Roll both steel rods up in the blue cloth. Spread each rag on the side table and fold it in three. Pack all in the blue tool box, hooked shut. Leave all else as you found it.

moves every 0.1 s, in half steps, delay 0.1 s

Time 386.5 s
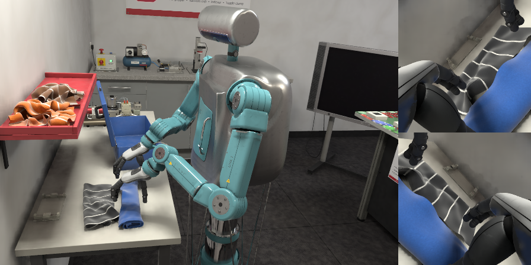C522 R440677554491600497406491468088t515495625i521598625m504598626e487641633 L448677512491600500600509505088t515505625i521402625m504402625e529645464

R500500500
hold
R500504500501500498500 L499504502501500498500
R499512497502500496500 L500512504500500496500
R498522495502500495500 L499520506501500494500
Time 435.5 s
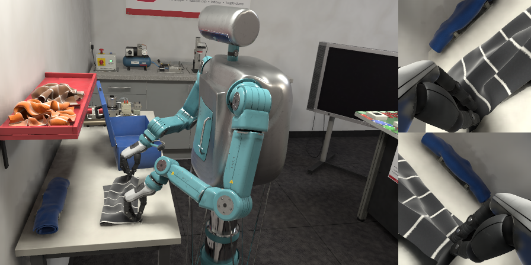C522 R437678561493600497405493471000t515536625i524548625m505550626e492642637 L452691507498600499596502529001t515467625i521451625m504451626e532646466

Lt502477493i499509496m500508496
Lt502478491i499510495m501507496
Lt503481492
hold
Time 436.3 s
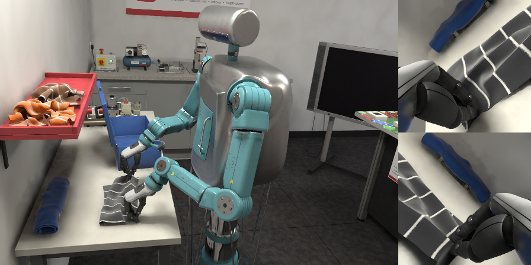C522 R437678561493600497405493471000t515536625i524548625m505550626e492642637 L452692507498600499596502529000t516457623i524452625m505456624e533646466

L495472498499504502500
L492464499498506504500
L492460499498506504500
L491464496498506504500
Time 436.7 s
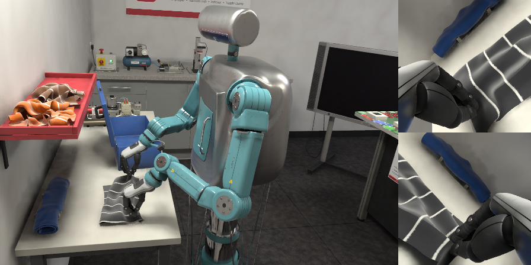C522 R437678561493600497405493471000t515536625i524548625m505550626e492642637 L451686507496600499596504527000t516457623i524452625m506456624e532646465

L491470496498506504500m499500498
L493478495i496511495
L496484498499502502500
L498492499
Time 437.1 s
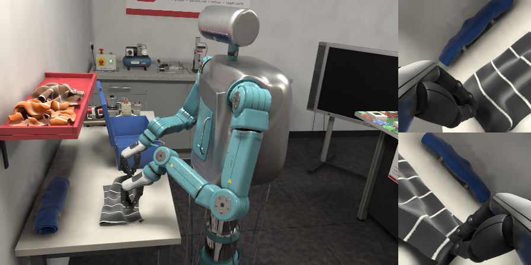C522 R437678561493600497405493471000t515536625i524548625m505550626e492642637 L449680506494600498597506523000t515455623i523451625m505454623e530645463

hold
hold
L499504502501500498500
L499510502502500496500t502491496i499507497m500497501
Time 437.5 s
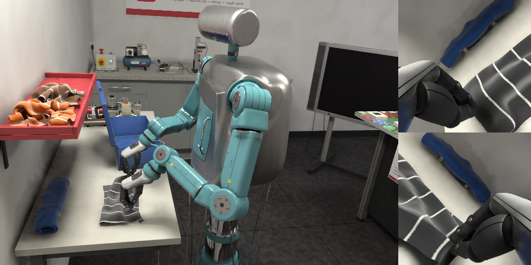C522 R437678561493600497405493471000t515536625i524548625m505550626e492642637 L449679506494600498597507522000t514455623i522450625m504454623e530645463

L498516504502498495500t501510501i500490501m500484503
L498520504502496495500t501523502i501479501m499472503
L498524504503496493500t501528502i501477501m499469503
L498528504503496493500t500523501i499482500m500481500
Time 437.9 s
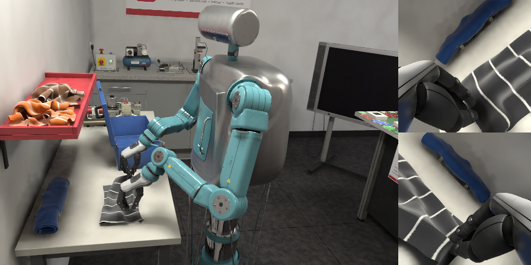C522 R437678561493600497405493471000t515536625i524548625m505550626e492642637 L449682507497600499597503524017t515468624i522437626m504434626e529645464

L498528504502496495500i499488499
L499528502e497502503
L500524500501498498500e498500499
L500520500
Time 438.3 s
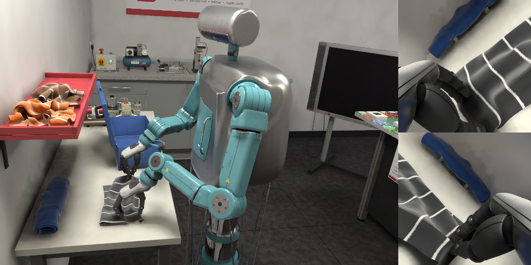C522 R437678561493600497405493471000t515536625i524548625m505550626e492642637 L449688507501600501596499526049t515485625i522421626m504421626e528646466

L500514500
R500500500 L500510500
hold
Lm500499500
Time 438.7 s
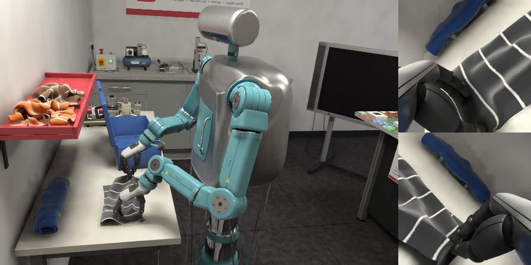C522 R437678561493600497405493471000t515536625i524548625m505550626e492642637 L449691507501600501596498527049t515486625i522421625m504421626e529646466

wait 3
L500504500
L500506500
L500506500
L500506500m500499500
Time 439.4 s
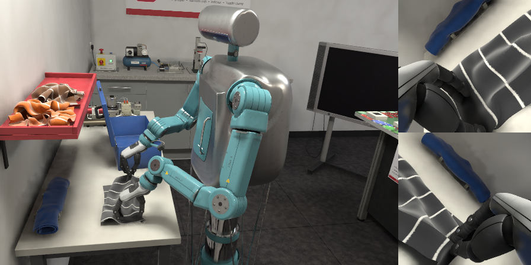C522 R437678561493600497405493471000t515536625i524548625m505550626e492642637 L449691507501600501596499527050t515486625i522421625m504421625e529646466

L502508501i499500500
hold
hold
hold
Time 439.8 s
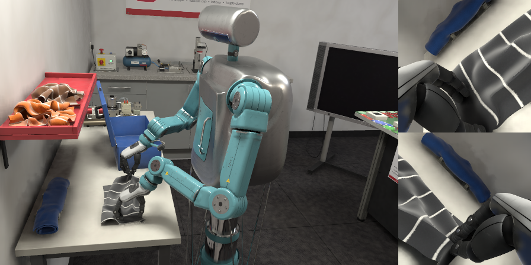C522 R437678561493600497405493471000t515536625i524548625m505550626e492642637 L449691507501600501596499527050t515486625i521421625m504421625e529646467

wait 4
L503508499
L503508499500500500500i500499500
L503510499
L502510501499500502500m501498501
hold
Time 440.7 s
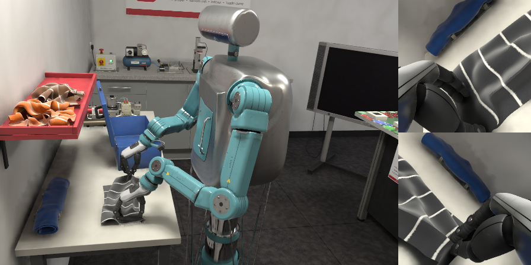C522 R437678561493600497405493471000t515536625i524548625m505550626e492642637 L449692507499600501596501527050t515486625i521421625m504421625e529646467

hold
Li501500500m500499501
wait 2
Lt501496500i500504500m500503501
L501508498t500490500i500509500m500509500
L498508499t500488500i499512500m500512500
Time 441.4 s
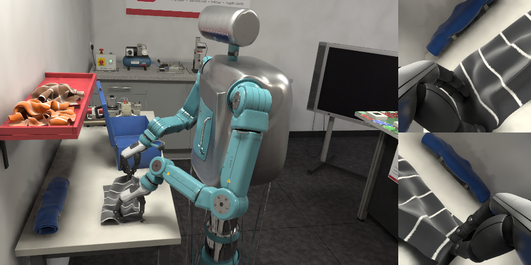C522 R437678561493600497405493471000t515536625i524548625m505550626e492642637 L449692508499600500596501527050t515486625i522421625m504421625e530646467

L496510498t500488500i500512500m500512500
L495508498t501489500i500505500m500505500
L495508496t501495500i500505500m500505500
Lt501495500
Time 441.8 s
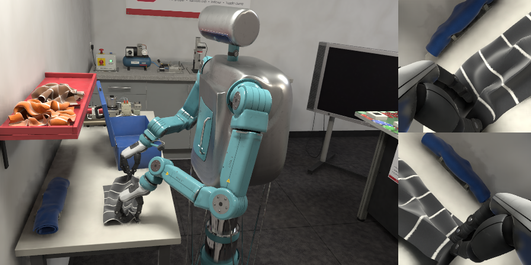C522 R437678561493600497405493471000t515536625i524548625m505550626e492642637 L448691507499600501596501527026t514475625i521434625m504434625e529646467

L497510497t501497499m500501500
L497510497t501492498i500505499m500502499
Lt501489497i500507498m500503499
L499508497
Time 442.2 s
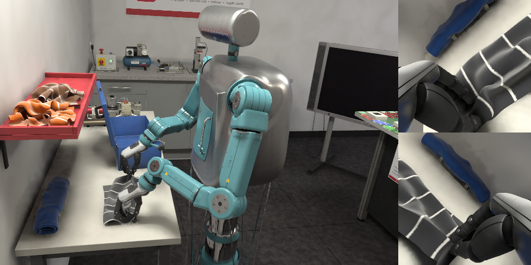C522 R437678561493600497405493471000t515536625i524548625m505550626e492642637 L447692507499600501596501527018t515470624i521437625m505437625e528646467

Lt501495499
Lt500499500i500501500
Lt500501501
Lt500503501i500499501m500500501
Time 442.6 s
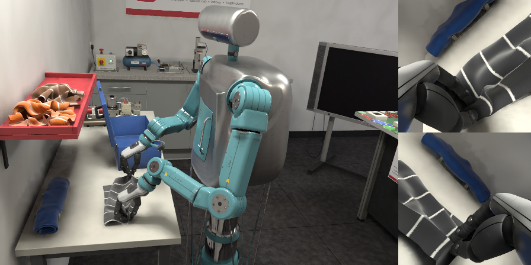C522 R437678561493600497405493471000t515536625i524548625m505550626e492642637 L447692507499600500596501527007t516463622i521442624m505439624e528646467

hold
hold
hold
Lt500502501
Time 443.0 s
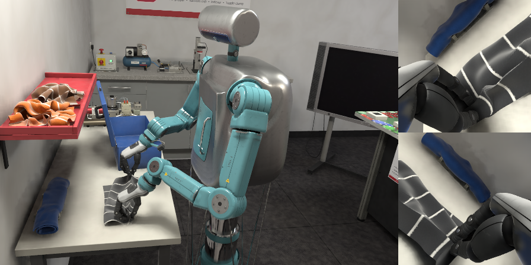C522 R437678561493600497405493471000t515536625i524548625m505550626e492642637 L447692507499600500596501527008t516464623i521442625m505440624e528646467

Lt500499500i500502499m500501500
Lt501492498i499506498m500503500
Lt501486495i499510497m500505499
Lt501486495i499509497m500505499
Lt501488495i500508497m500505498
hold
L502508501t501488496m500504499
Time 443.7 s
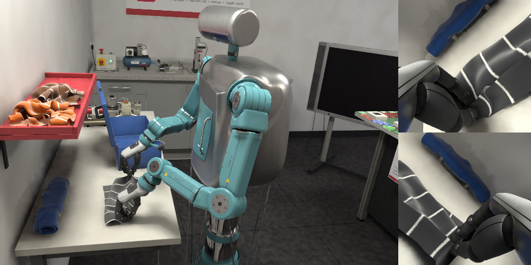C522 R437678561493600497405493471000t515536625i524548625m505550626e492642637 L447692507499600500596501527000t516460622i521446624m504444623e528646467

hold
Lt501487495i499508497
Li499509497m500504499
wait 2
L501496498500500500500t501486495
L501484498499502502500
L497468497498504504500i499510496m500503499
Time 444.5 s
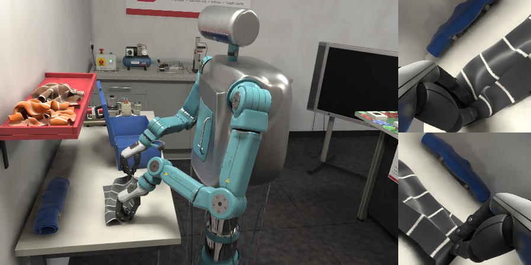C522 R437678561493600497405493471000t515536625i524548625m505550626e492642637 L447691507498600500596502527000t516459622i521446624m504446623e528646467

L496456494498504504500
L493454495498504504500m500502499
L495460496498504504500t501486494i500511496
L496470498498502504500m500502499
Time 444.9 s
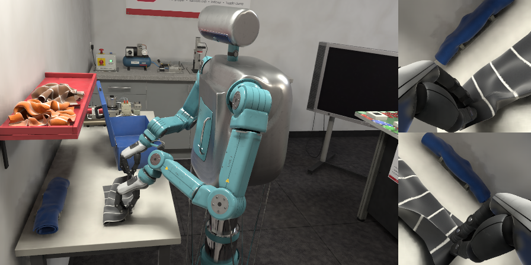C522 R437678561493600497405493471000t515536625i524548625m505550626e492642637 L446683506495600499597505524000t516459623i520445624m504447623e528645465

L499480497499502502500
L498490499
hold
hold
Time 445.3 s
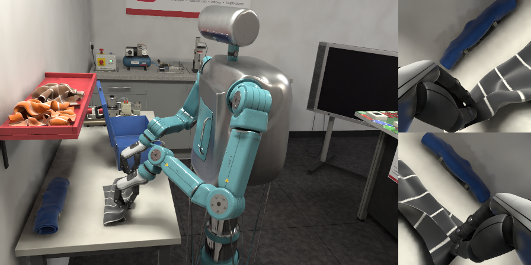C522 R437678561493600497405493471000t515536625i524548625m505550626e492642637 L445679505494600499597506522000t516459623i521446625m504447623e527645464

L500500500
R500498500 L500498500499500502500
R496490500501500503500 L496490498498500504500
R489478500499502506500 L493478495499500506500
R482466501499502508500 L488464493499502508500
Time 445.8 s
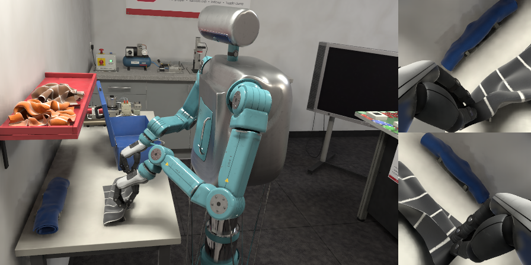C522 R437677561492600498405492471000t515536625i524548625m505550626e491642637 L445677505492600498597508522000t516459623i521446625m504447623e527645464

R478456501498502510500 L484454493497502512500e486492487
R474448499496502514500 L480444491496502514500
R470442500495502515500e479490502 L477438492497502516500
R471438500496502520500e479488504 L477438492496502520500
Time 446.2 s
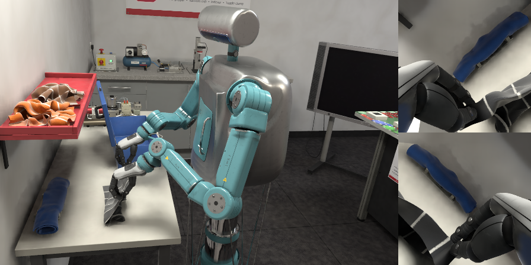C522 R431667561484599495405483473000t515537625i524548625m505550626e489641637 L441667503484599497596517521000t516459623i521446625m504447623e525643461

R472438499494502524500 L478438490494502524500
R473440497493502525500 L478438490495502526500
R473440497493504525500 L475438491494500528500
R473440497492504527500 L476440494494500528500
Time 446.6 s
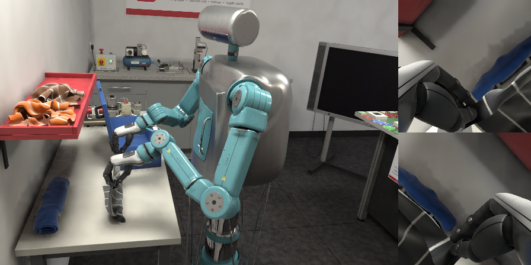C522 R425654560467594492409466475000t515537625i524548625m505550626e486639637 L435654501467594493592534519000t516459622i521446625m504447623e523642459

R473438497492502527500 L476440494494502528500
R474440495492502527500 L477440492494502528500e490490487
R474440495492502527500 L479440493494502528500e489490486
R476438496492502527500 L478440495495504526500e490490489
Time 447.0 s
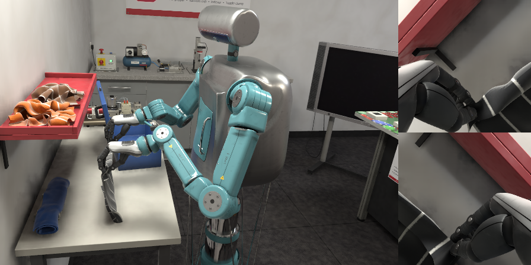C522 R418641559449585488417448479000t515537625i524548625m505550626e484639636 L430640500448585490583553516000t516459622i521446625m504448623e521640458

R477440498495502526500 L478440495495504526500e491490490
R481448498495502522500 L480446496497504523500
R486458498496502518500 L485458495498502519500
R490470498496502514500 L491472496498502514500
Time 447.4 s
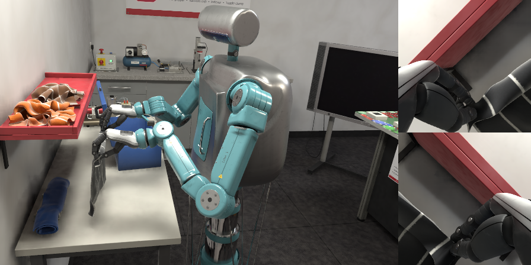C522 R413628559435575485427434483000t515537625i524548625m505550626e482638635 L425628499434574489573567512000t516459622i521446625m504448623e519638456

R494480499498500510500e493496501 L494480499498502510500
Re494496504
R500498500499500502500
R500500500
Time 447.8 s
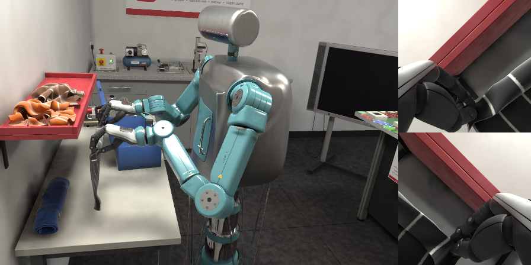C522 R412624559431571484431429484000t515537625i524548625m505550626e481637635 L424624499430570489570571511000t516459622i521446625m504448623e518638455

hold
hold
hold
hold
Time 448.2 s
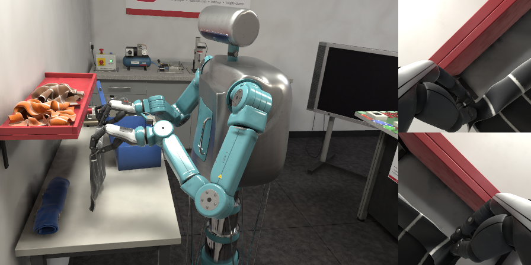C522 R412624559431571484431429484000t515537625i524548625m505550626e481638635 L424624499430570489569571511000t516459622i521446625m504448623e518638455

hold
hold
hold
hold
